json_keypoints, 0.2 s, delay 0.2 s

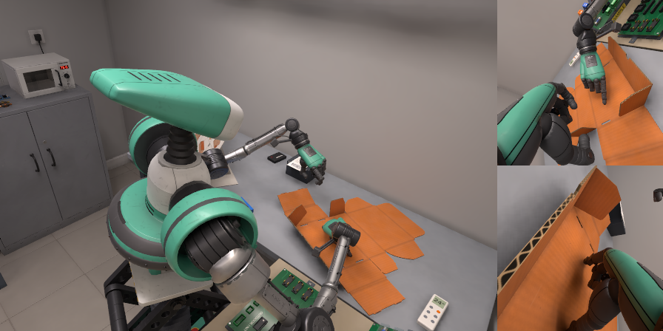R 556 -73 8, 51 0 -86, 7 100 4, 79, tips 6 -17 119, 16 109 122, 6 44 75, -10 41 66, -22 39 60. L 545 105 156, 17 -12 -98, -10 98 -14, 29, tips 16 -17 107, 16 -77 108, 6 -44 74, -10 -40 66, -21 -39 60. Base. Camera -129 -663 843, 39 75 -54, 90 -44 5
{"right": {"points": [495.4, -73.3, 111.2, 552.8, -122.1, 5.5, 559.6, -23.7, 9.9], "thumb": [6.3, -17.5, 119.4], "index": [15.5, 108.7, 122.4], "middle": [5.9, 43.9, 74.7], "ring": [-10.2, 40.6, 66.4], "little": [-21.6, 39.2, 59.8]}, "left": {"points": [525.0, 119.3, 273.7, 542.8, 128.9, 153.0, 547.9, 81.1, 159.7], "thumb": [15.9, -16.8, 106.6], "index": [16.0, -77.1, 107.6], "middle": [6.1, -43.7, 74.2], "ring": [-9.7, -40.4, 66.3], "little": [-21.3, -39.4, 59.9]}, "base": [0.0, 0.0, 0.000]}

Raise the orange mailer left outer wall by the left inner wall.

{"right": {"points": [495.2, -48.0, 86.6, 549.5, -93.0, -19.3, 554.4, -8.5, -18.9], "thumb": [18.0, -7.0, 123.6], "index": [31.0, 112.2, 121.0], "middle": [6.2, 43.4, 75.5], "little": [-21.4, 38.9, 60.0]}, "left": {"points": [529.0, 120.5, 271.1, 546.3, 129.9, 150.3, 551.4, 82.1, 157.0], "thumb": [16.5, -16.8, 106.7], "index": [15.9, -76.5, 107.8], "middle": [6.1, -43.7, 73.4], "ring": [-9.7, -40.8, 65.4], "little": [-21.1, -39.4, 60.0]}, "base": [-0.1, -0.1, -0.001]}
